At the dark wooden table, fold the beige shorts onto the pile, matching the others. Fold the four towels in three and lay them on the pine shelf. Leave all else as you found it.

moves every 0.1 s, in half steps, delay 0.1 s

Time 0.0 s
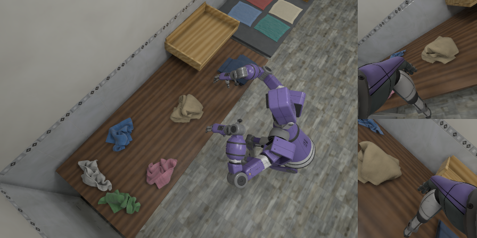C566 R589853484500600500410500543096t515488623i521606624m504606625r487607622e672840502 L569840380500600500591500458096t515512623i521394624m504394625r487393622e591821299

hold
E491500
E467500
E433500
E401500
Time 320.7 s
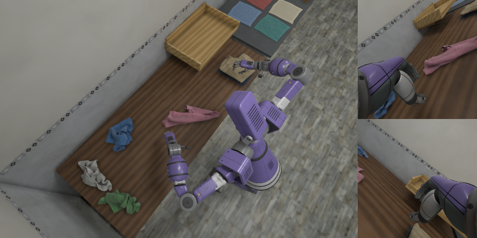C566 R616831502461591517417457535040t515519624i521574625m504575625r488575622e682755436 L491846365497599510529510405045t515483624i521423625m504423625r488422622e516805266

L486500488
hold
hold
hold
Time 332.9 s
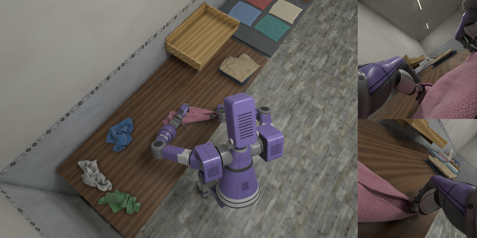C566 R585889440502600509517491598000t517538625i522551626m509551627r487547622e656839413 L525881447533571562467571437000t516460625i522448626m501451627r488453622e474827345

hold
hold
L502500501
hold
hold
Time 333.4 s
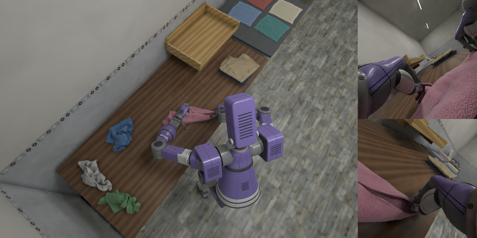C566 R585889440502600509517491598000t517538625i522551626m509551627r487547622e656839413 L525882447533571562467571437000t516460625i522448626m502451627r488453622e474828345

hold
R499484502 L499484497
R499468504 L496468494
R499460504e500480513 L494460494
R501462504 L493462496
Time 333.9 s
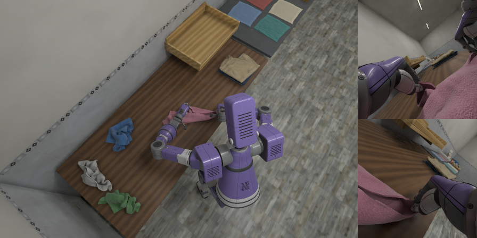C566 R585885441502600509517491598000t517538625i522551626m509551627r487547622e656838414 L525878447533571562467571437000t516460625i522448626m502451627r488453622e473826343

R500462506 L493462496
R499462504 L494464494
R499460504504498499500 L494464494498498499500
R500458506509494499500 L494464494496496501500
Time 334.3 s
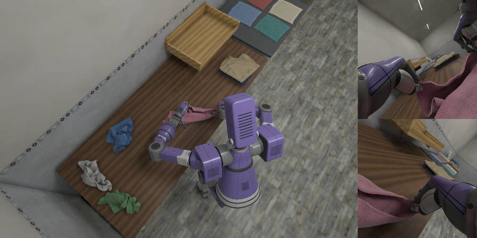C566 R585876442502600509517491598000t517538625i522551626m509551627r487547622e656834417 L523869445533571562467570437000t516460625i522448626m502451627r488453622e470822339

R502456507511492499500 L492466491495494503500e494498475
R501458504511492499500 L495468490497494503500e494496479
R501458504511492499500 L497468491497496503500e490474491
R501456504511492497500 L496466492495496503500e487448502
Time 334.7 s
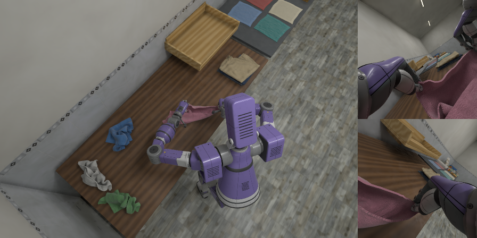C566 R585867443502599516512484598000t517538625i522551626m509551627r487547622e657831418 L522862444529573561469568434000t516460625i522447626m502451627r488453622e469821335

R502456507511492497500 L494464494495494503500
R500458506511492499500e505476510 L492468491493494502500
R501474504506496500500 L494480494
R500490500
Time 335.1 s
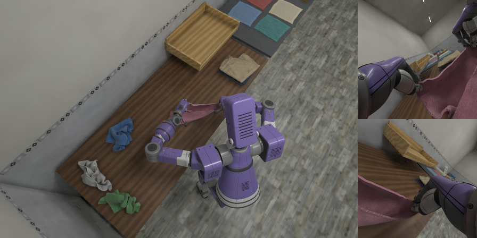C566 R585857445501597525505474597000t517538625i522551626m509551627r487547622e658825420 L520854442525576559470564430000t516460625i522447626m502451627r488453622e466808335

hold
hold
hold
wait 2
R500498500502498501500 L500496500497506501500
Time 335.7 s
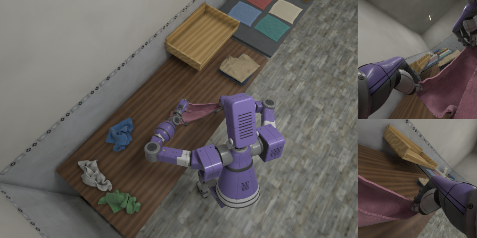C566 R585857445502597526505474597000t517538625i522551626m509551627r487547622e658825420 L520854442526577559470564430000t516460625i522447626m502451627r488453622e466808335

R498494499 L500494500494514504500
R498492499 L499492502494516504500
R498492499503498499500 L499492502494516504500
R498494499 L499494502492516504500
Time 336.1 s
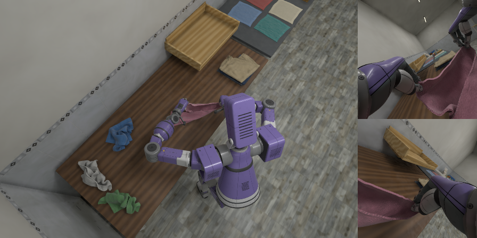C566 R585856445501596526504474596000t517538625i522551626m509551627r487547622e658825420 L520853442528579555463561430000t516460625i522447626m502451627r488453622e466809335

R498494499502498501500 L499492502492516504500
R498494499502498501500 L502492501495516503500
R500494500 L502492501495516503500
R498494499502498501500 L499492502494516504500
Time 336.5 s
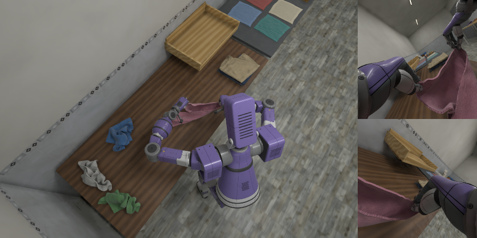C566 R585854445501596528503472596000t517538625i522551626m509551627r487547622e657824420 L521852442532582547453557433000t516460625i522447626m502451627r488453622e467812336

R497488501502496501500 L499488502494514504500
R499470508504492499500 L500470506495504503500
R499450515508486501500 L497448510495494503500
R499440516510484501500e524462504 L497438510497488503500
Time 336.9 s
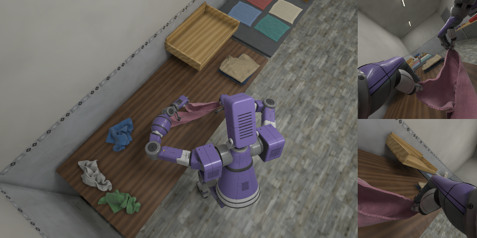C566 R584851446500595530499470595000t517538625i522551626m509551627r487547622e658823421 L521848442534585540446553435000t516460625i522447626m502451627r488453622e467811339

R499440516510484501500 L499440510497488501500
R499440516510482501500 L498438512497488501500
R499440516510482503500 L498438512497486503500
R501440517510484503500 L499440510497486503500
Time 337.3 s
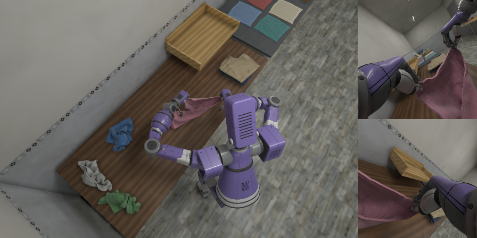C566 R584835450494592538486462591000t517538625i522551626m509551627r487547622e665814421 L520833445528587541452550428000t516460625i522447626m502451627r488453622e467798340

R500440519510482501500 L497438510497488501500
R498438518512482502500e525466494 L496438511496488501500
R498440518510484501500 L496438511497488501500
R498444520508486502500 L497444510502488501500
